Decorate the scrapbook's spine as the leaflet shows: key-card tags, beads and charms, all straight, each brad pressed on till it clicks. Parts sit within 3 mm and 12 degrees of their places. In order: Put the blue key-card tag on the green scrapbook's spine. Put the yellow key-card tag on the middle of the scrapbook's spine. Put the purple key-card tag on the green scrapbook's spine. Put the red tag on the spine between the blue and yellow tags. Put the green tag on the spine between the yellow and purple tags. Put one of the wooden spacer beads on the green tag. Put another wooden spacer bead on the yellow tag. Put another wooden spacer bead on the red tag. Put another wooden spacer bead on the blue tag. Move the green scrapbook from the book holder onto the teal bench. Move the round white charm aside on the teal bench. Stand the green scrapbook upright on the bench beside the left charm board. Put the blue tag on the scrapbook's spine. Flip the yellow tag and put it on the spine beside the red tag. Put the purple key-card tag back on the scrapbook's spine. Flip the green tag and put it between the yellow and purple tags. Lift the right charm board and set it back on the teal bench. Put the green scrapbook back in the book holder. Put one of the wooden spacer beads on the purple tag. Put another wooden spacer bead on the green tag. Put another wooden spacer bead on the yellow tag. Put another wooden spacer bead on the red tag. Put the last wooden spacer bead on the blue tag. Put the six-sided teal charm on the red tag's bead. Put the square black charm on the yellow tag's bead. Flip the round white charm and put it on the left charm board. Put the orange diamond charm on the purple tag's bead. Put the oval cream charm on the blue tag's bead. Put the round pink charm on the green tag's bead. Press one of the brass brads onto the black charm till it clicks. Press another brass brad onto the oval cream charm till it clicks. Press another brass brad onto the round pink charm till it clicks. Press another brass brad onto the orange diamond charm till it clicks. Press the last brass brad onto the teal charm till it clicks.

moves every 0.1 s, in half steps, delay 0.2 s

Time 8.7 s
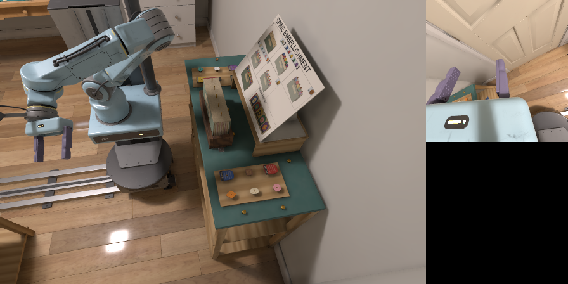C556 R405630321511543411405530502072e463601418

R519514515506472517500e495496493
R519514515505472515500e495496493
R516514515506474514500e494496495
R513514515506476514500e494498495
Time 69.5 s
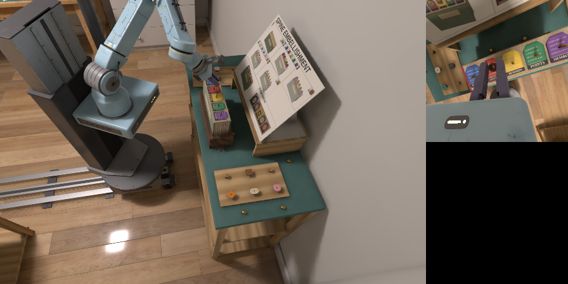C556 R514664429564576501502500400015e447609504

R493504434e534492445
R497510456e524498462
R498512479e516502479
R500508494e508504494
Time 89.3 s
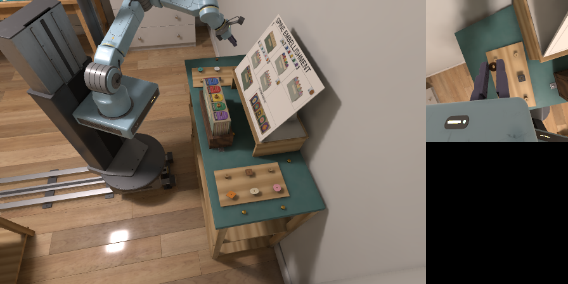C556 R535670506564576502502500400014e425633533

R465482405e503462476
R464490403e509466476
R463494401e514466472
R461498400e520466469
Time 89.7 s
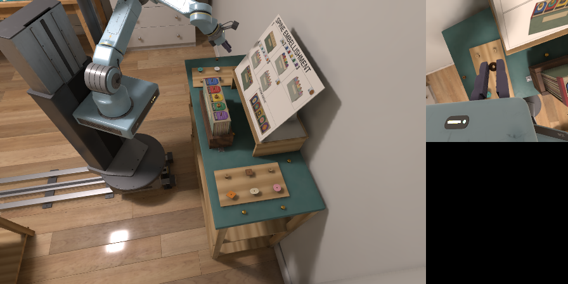C556 R527664485564576501502500400014e425623528

R463500401e523468466
R463500401e529468462
R463502401e533468457
R463502407e535470456
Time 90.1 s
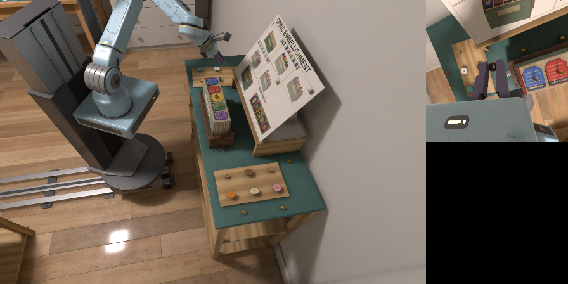C556 R519664463564577501502500400014e428616522

R466504412e536474454
R471506422e535478456
R477508436e531482460
R484508458e523490472
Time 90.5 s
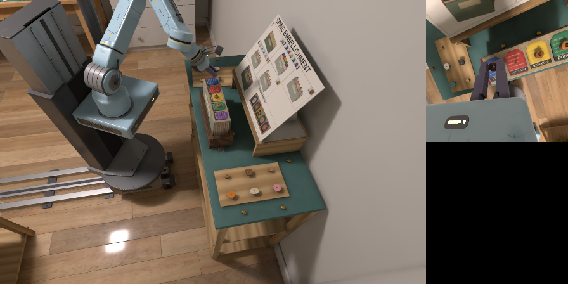C556 R511665443564577501502500400014e436609512

R489508474e516496482
R495506487e508500491
R498502496e503500497
Re501500499
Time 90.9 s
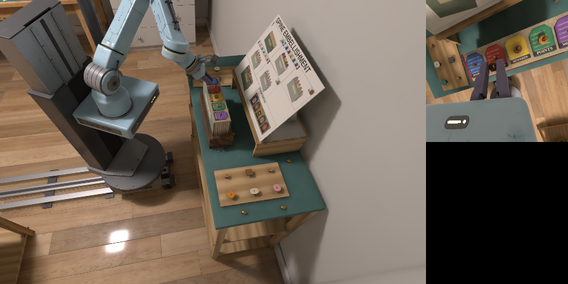C556 R507667435564577501502500400014e441606506

hold
R503500500
R513500501
R523502502
R521506503
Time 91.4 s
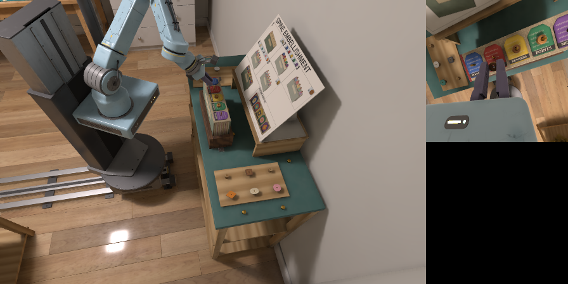C556 R508667435564577501502500400014e441606505

R514510502
R506512500
R500512500
R500514500
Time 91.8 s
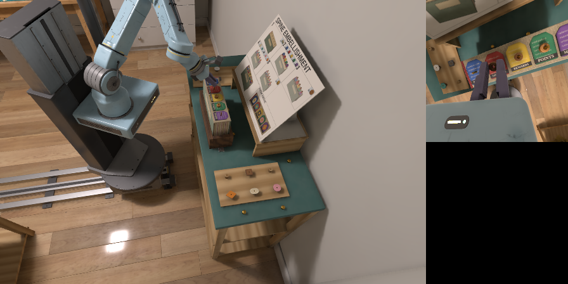C556 R512668435564577501502500400014e444607505

R500518500
R500520500
R500518500
R500512500
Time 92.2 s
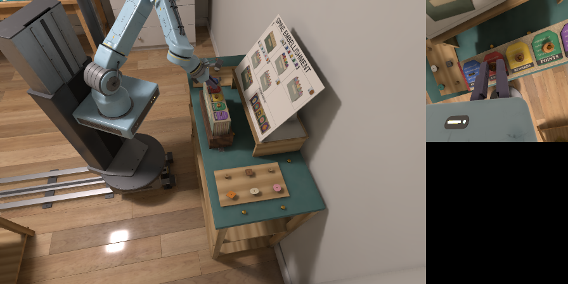C556 R512671435564577501502500400014e445609505

Re504506501
hold
hold
R500498500500500500510
